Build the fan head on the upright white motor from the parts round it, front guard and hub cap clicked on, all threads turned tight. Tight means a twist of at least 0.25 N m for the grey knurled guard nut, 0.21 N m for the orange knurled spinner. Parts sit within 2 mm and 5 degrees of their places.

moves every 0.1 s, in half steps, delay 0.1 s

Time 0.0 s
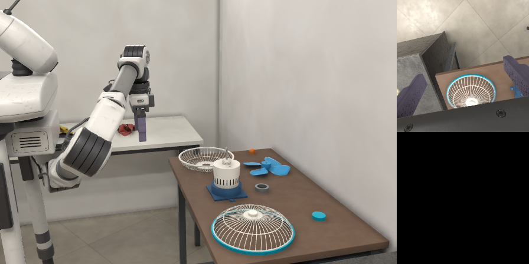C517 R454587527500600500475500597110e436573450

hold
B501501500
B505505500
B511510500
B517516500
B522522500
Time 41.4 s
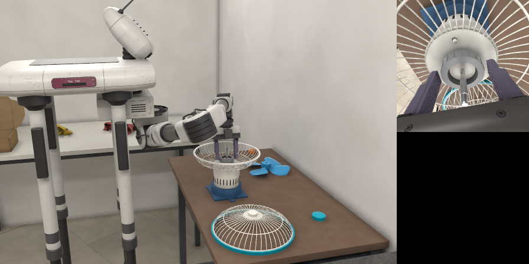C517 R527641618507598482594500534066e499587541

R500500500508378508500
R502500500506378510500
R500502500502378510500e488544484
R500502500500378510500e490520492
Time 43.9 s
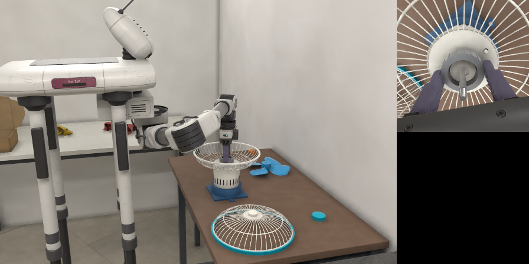C517 R527641618500600500528500596056e490590535

R500500500502626500500e482468504
R500500500502626500500e494492502
R500500500502628500500e496500498
R500500500502628500500e498504498
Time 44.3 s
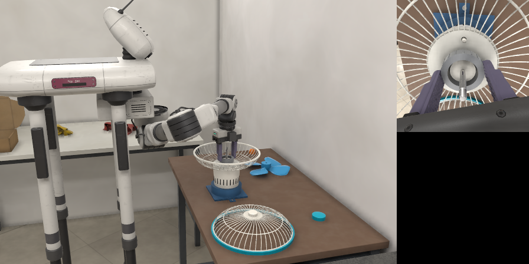C517 R527641618500600500592500539056e487582536

R500500500500628500500e500504498
R500500500500628500500e502506498
R500500500500628500500e500502498
R500500500500628500500e496492500
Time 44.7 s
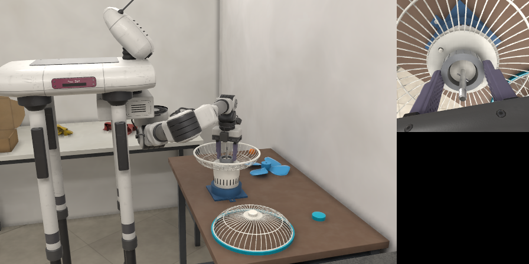C517 R527641618500600500587500452056e487583536

R502500500500628500500e498498498
R502500500500628500500e502504498
R502500500502626500500e500502500
R502500500502626500500e498502498
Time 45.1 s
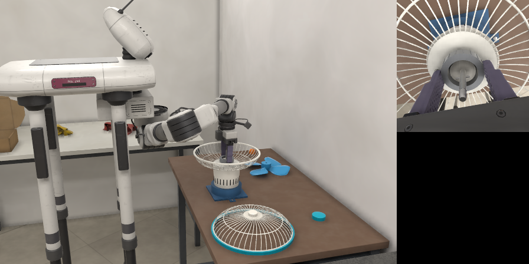C517 R527641618500600500517500401056e487583536

R502500500502620500510e494494500
R502500500502578500500
R502500500502532500500
hold
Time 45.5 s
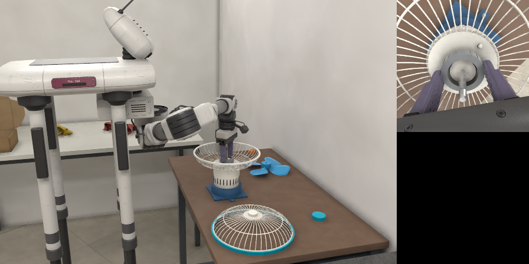C517 R527641618500600500453500412056e487581536

hold
R498500500500500500500
hold
R500500500
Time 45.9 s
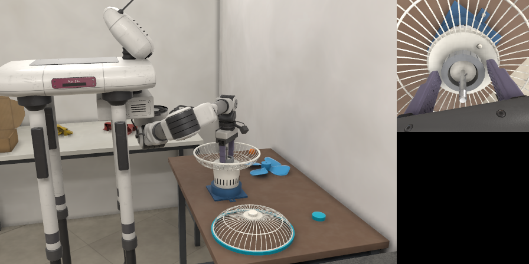C517 R527641618500600500451500413066e486581536

hold
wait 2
R500500500500450500500
R500500500500400500500
R500500500500374500500e528568490
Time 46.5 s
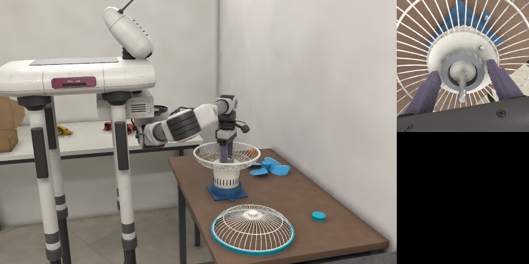C517 R527641618500600500471500404066e487582536

R500500500500374498500
R500500502500372498500
R500500500500372498500e514534500
R500500500498372500500e510518500
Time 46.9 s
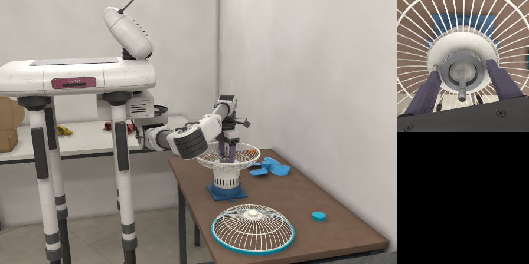C517 R527641618501600500557500418066e492596534

R500500500498374500500e504502500
R500500500500374500500e504506502
R500500500500374500500e496494498
R500500500500372500500e502504500
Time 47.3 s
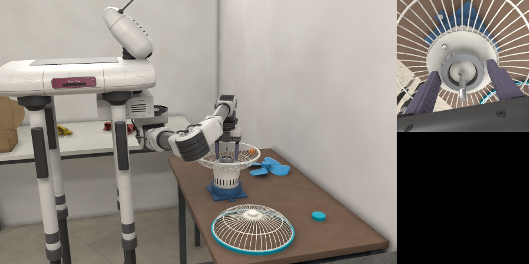C517 R527641618500600500600500492066e494598535

R500500500500372498500e498498500
R500502500500372500500e500504498
R500500500500372500500e498494500
R500500500500372500500e502508498
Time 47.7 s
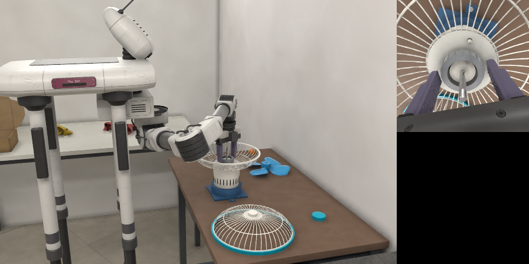C517 R527641618500600500568500573066e493598534

R500500500500374498500e500502500
R500500500500374498500e498498500
R500500500500372500500e500498500
R500500500498372500500
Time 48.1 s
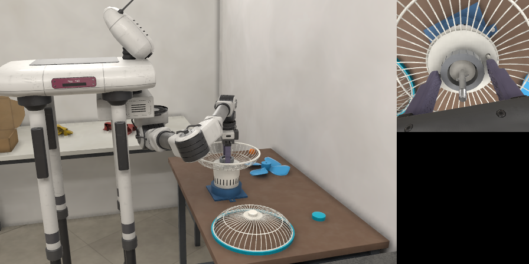C517 R527641618501600500486500599066e493598534

R500500500498380500460e518536502
R500500500500422500460
R500500500500468500460
hold
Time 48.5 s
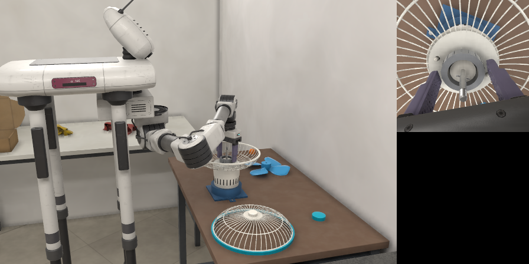C517 R527641618500600500428500569066e496603535

R500500500500500500460
R500500500500502500490
R500500500500502500490
R500500500500500500490
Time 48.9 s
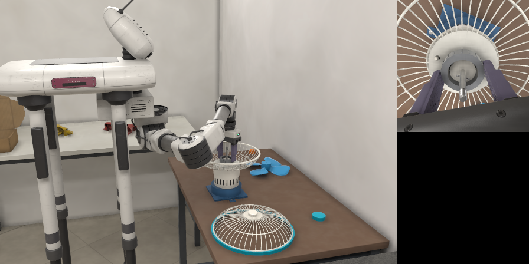C517 R527641618500600500427500568057e496603535

hold
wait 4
R500500500500550500500
R500500500500600500500
R500500500500626500500
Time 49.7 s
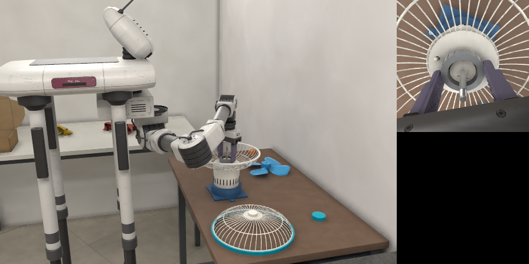C517 R527641618500600500434500575057e495602535

R500500500500626500500e474438500
R500500500500626500500
R500500500500628500500
R500500500502628500500
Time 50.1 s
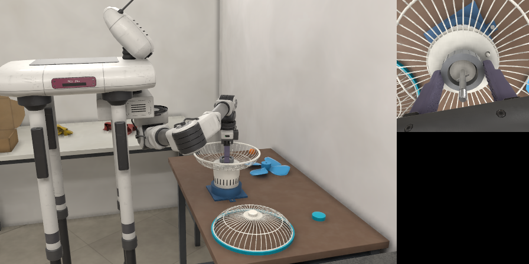C517 R527641618501600500506500600057e490590535

R500500500502628500500e482466504
R500500500502628500500e490480504
R500500500502628500500e498498502
R500500500502626500500e502510498
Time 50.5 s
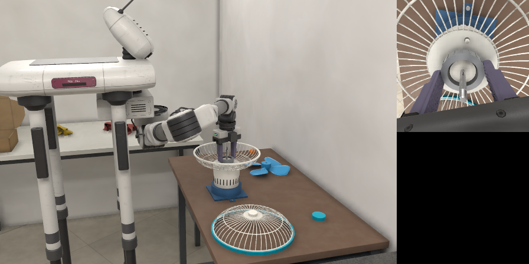C517 R527641618500600500588500548057e487582536

R500500500502626500500e498502500
R500500500502628500500e500502502
R500500500502628500500e496496502
R502500500502628500500e498500500
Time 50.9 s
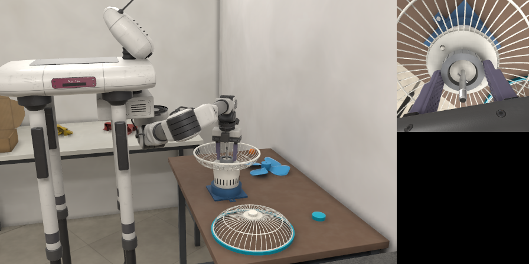C517 R527642618501600500592499462057e487582536

R502500500502628500500e504510500
R502500500502628500500e500502500
R502500500502620500510e502506500
R502500500502578500500
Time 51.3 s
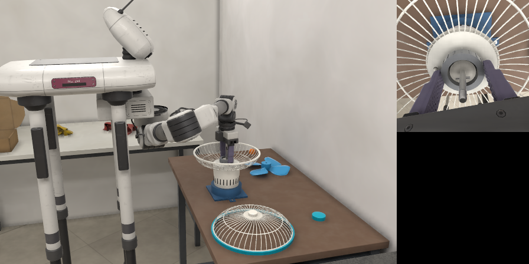C517 R527642618501600499528499404057e487582536

R502500500502532500500
hold
hold
hold
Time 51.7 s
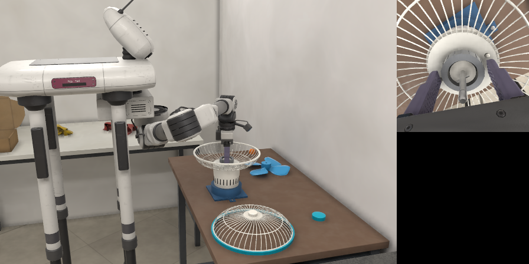C517 R527642618501600500493500400067e487582536

hold
hold
R500500500500450500500
R500500500500400500500e524556492
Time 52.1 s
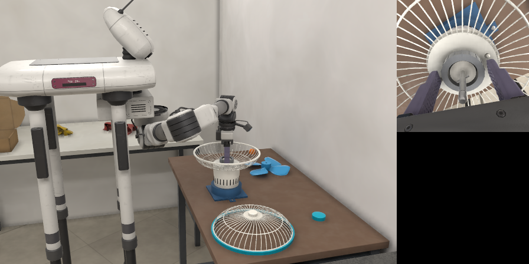C517 R527642618501600500495500400067e487583536

R500502500500374500500
R500502500500374500500
R500500500498372498500
R500500502498372498500e512526498
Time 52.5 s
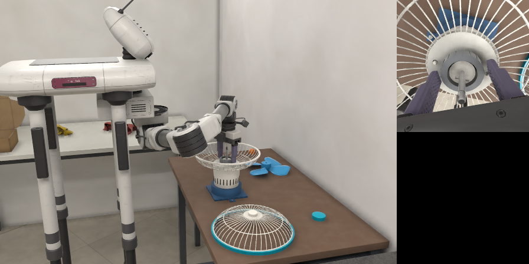C517 R527642618500600500573500432067e492594534

R500500502500372500500e508516500
R498500500500374500500e498498500
R500500500500374500500e500504498
R500500498500372498500e496496500
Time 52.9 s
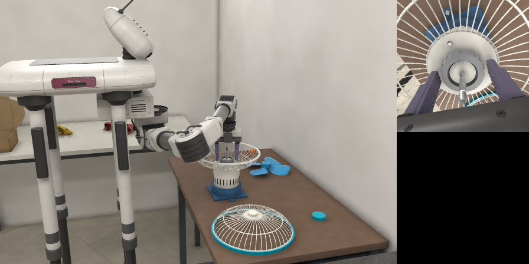C517 R527642618500600500599500514067e494599534

R500500500500372500500e502504500
R500500500498372500500e502498500
R500500500500372500500e498494500
R500500500500374498500e498498500
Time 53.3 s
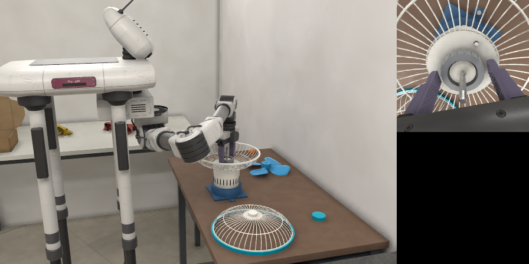C517 R527642618500600500550500587067e494599534

R500500500500374498500e500502500
R500502500500372500500e502504500
R500502500498372500500
R500500500500380500460
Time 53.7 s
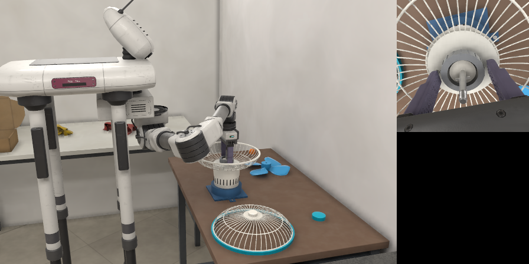C517 R527642618500600500464500593067e493599534

R500500500500422500460
R500500500500468500460
hold
R500500500500500500460
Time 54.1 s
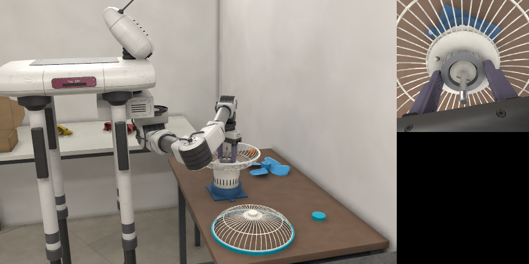C517 R527642618500600500426500567057e496605535

R500500500500502500490
R500500500500502500490
R500500500500500500490
hold
hold
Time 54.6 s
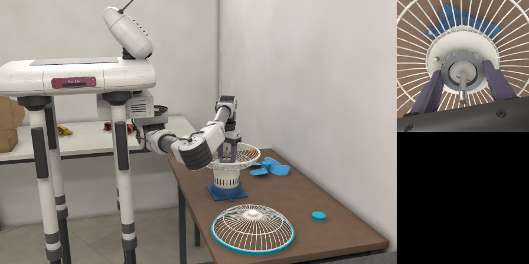C517 R527642618500600500426500568056e496605535

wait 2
R500500500500550500500e488470498
R500500500500600500500
R500500500500626500500
R500500500500626500500
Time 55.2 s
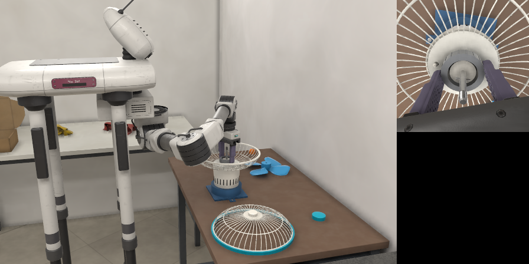C517 R527642618500600500452500588056e494600534

R500500500500628500500
R500500500500628500500e474438504
R500500500500628500500
R500500500500626502500e482458504
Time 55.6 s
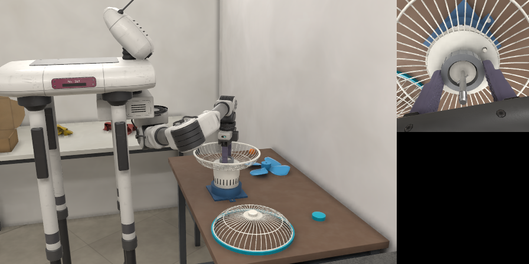C517 R527642618501600500539500592056e489588535

R500500500502626500500e492484504
R500500500502628500500e500504500
R500500500500628500500e502502500
R500500500502628500500e498498502
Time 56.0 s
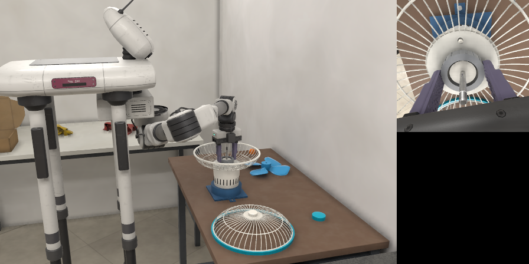C517 R527642618501600500592500539056e487583536

R500500500502628500500e500502500
R500500500502628500500e496494502
R500500500502628502500e500502500
R500500500502628502500e502510498
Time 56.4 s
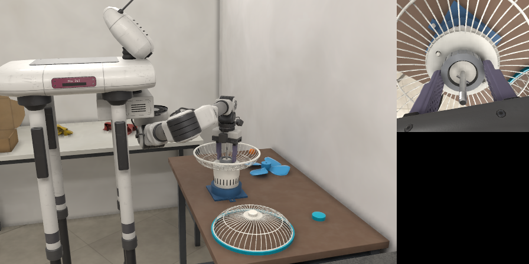C517 R527642618501600500588499452056e487582536

R500500500502626502500e502506500
R500500500502618502510e504512498
R500500500502578500500e504516496
R502500500502534500500
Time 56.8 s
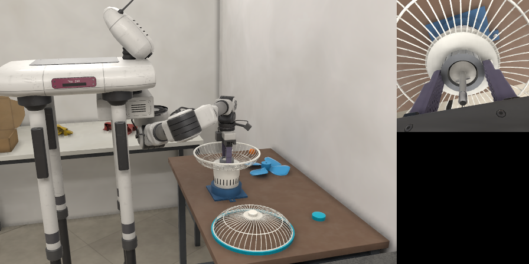C517 R527642618501600499508499400056e488583536

hold
hold
hold
hold
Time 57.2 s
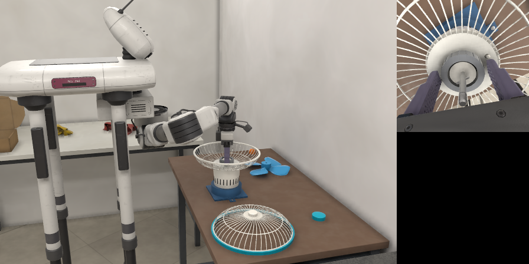C517 R527642618501600499493499400066e488584536

hold
R498500500500450500500
R498500500500400500500
R500500500500374500500
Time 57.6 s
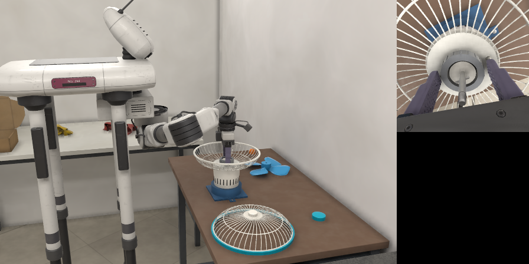C517 R527642618501600500515500401066e488586535

R502500500500372500500
R500500502500372500500
R500500502500372500500e510520500
R500500500500374498500e502508500
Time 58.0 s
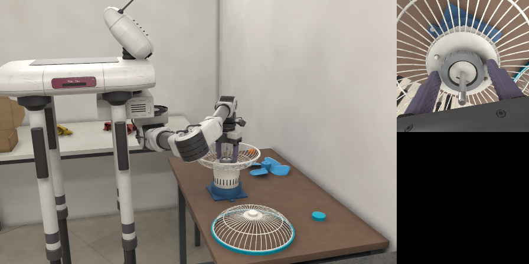C517 R527642618500600500587500450066e493598534

R500500498500374498500e498500500
R500500500500372498500e502508500
R500500500498372500500e500496498
R500500500498372500500e504504500
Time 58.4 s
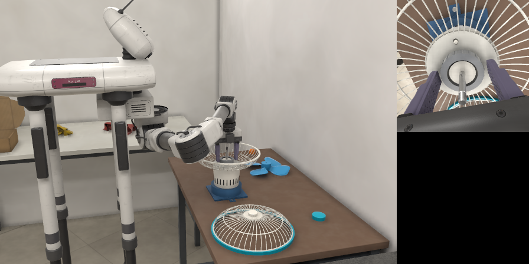C517 R527642618501600500597499525066e493599534

R500500500500372500500e500500500
R500500500500374500500e498496500
R500500500500374500500e498494500
R500500500500372500500e502504500
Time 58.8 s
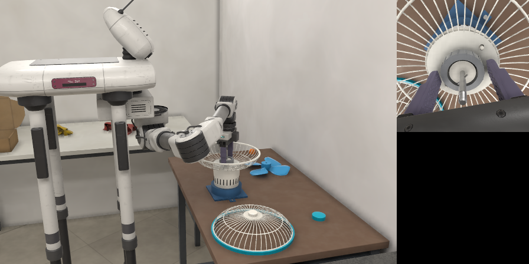C517 R527642618500600500540500591066e493599534

R500500500500372500500e502504500
R500500500500372498500
R500500500500382498460e514534504
R500502500500422500460
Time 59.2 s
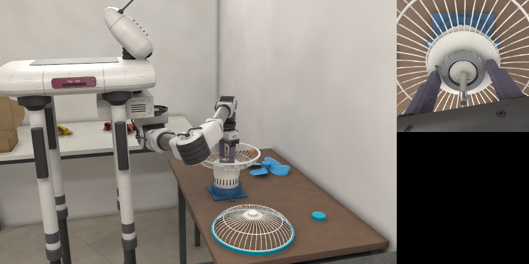C517 R527642618501600500444500583066e494601534

R500502500500468500460
R500500500
R500498500500500500460
R500500500500500500490
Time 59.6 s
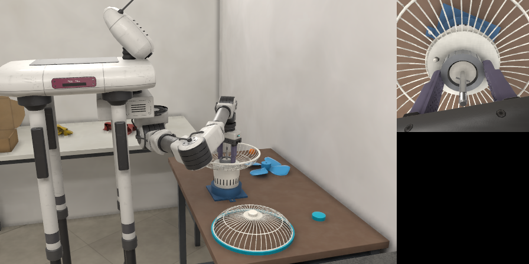C517 R527643618500600500426500568056e495605535

R500500500500500500490
R500500500500500500490
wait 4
R500500500500550500500
R500500500500598500500
R500500500500624500500
R500500500500626502500e478440502
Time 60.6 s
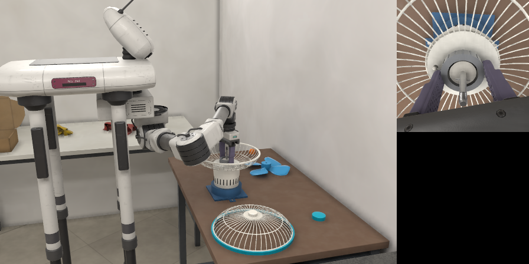C517 R527643618501600500461500592056e494601534

R500500500500626502500
R500500500500626502500
R500500500500626502500
R500500500500626502500
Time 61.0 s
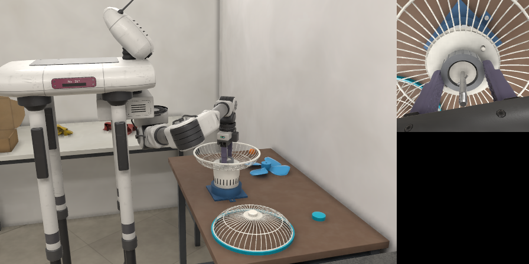C517 R527643618501600500537500593056e490589535

R500500500500624500500e488472504
R500500500500624500500e498498498
R500500500500626500500e502504498
R500500500502626500500e500506498
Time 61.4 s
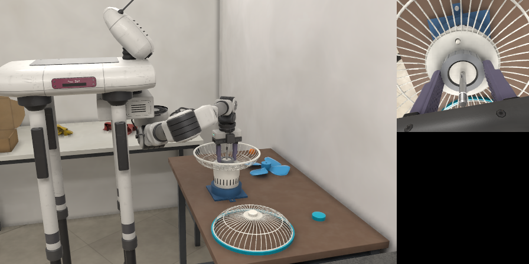C517 R527643618501600500595499531056e487583536

R500500500502626500500e500504500
R500500500502626500500e498500500
R500500500502626502500e502504500
R502500500502626502500e498498500
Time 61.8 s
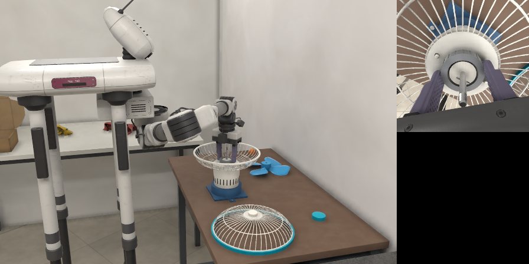C517 R527643618501600500578499437056e487583536

R502500500502626502500e502504500
R502500500502626502500e498500500
R502500500502626500500e500504498
R502500500502626500500e500506498
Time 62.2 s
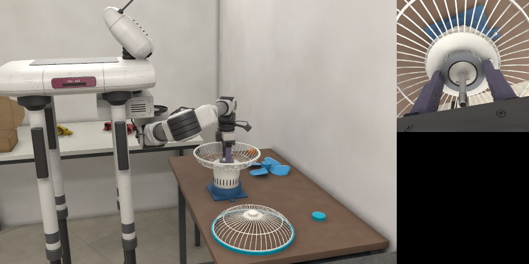C517 R527643618501600499501499400056e487582536

R502500500502626500500e496498498
R502500500502620500500e498508494
R502500500502598500500e498506496
R502498500502572500500
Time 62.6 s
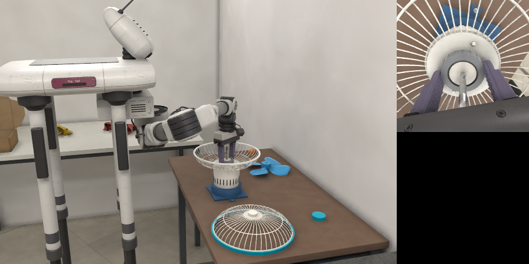C517 R527643618500600499431499427056e488582536

R502498500502544500500
R502498500502526498500
R502498500502516498500
R502498500502516498500
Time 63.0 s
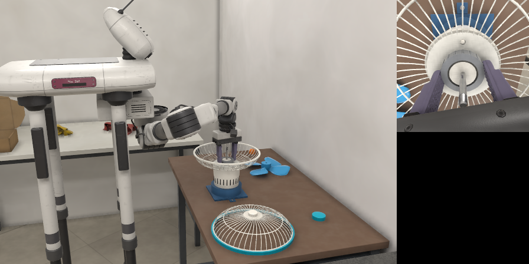C517 R527643618500600499410500457056e487581537

R500500500500496500500
hold
hold
hold
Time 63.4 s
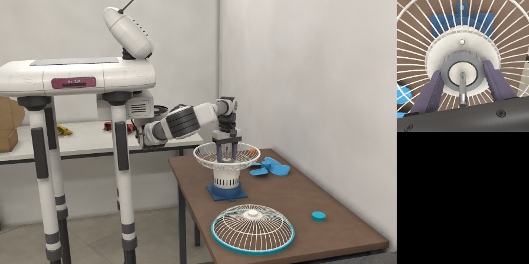C517 R527643618500600500409500458056e486580537

hold
R500500500500496500511
Re506516496
Re510522496
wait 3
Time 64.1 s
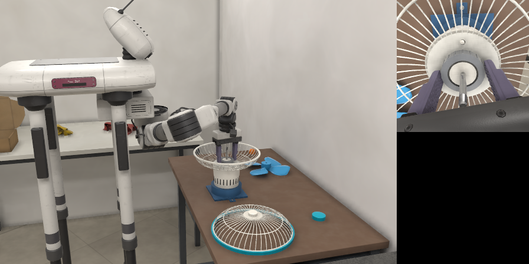C517 R527643618500600500409500458060e487583536

hold
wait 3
R500500498
hold
hold
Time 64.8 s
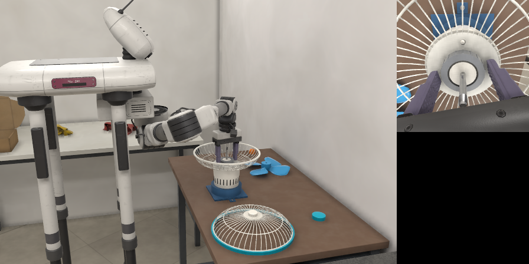C517 R527643618500600500410500456067e487583536

hold
R500474500
R502446502
R510418510500496500500
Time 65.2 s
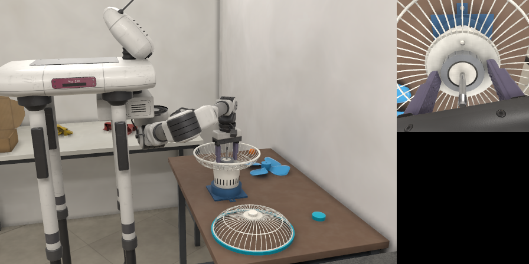C517 R527643618500600500410500456067e487582536

R520408522500488500500
R538416546500474500500e558474544
R555438568500460500500
R571468589500448502500
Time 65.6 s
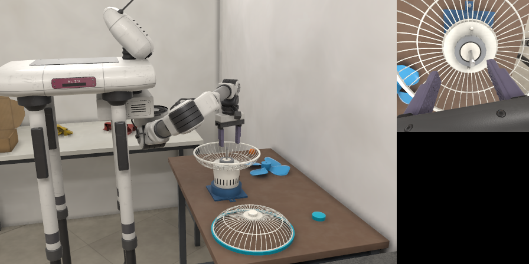C517 R529626621500600500413500451067e491576541

R581492601498442500500
R583516605500440500500
R583532603500440498500
R583548599502438500500
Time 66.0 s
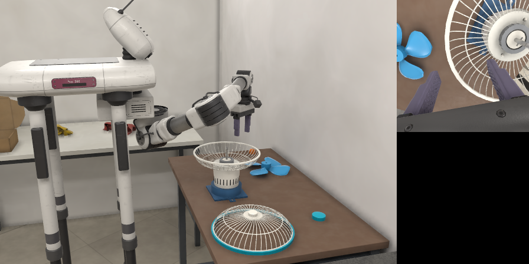C517 R544620639499600499436499423067e513576558

R581558599502438498500
R577570595502438498500
R571578589500440498500
R567588582500440498500
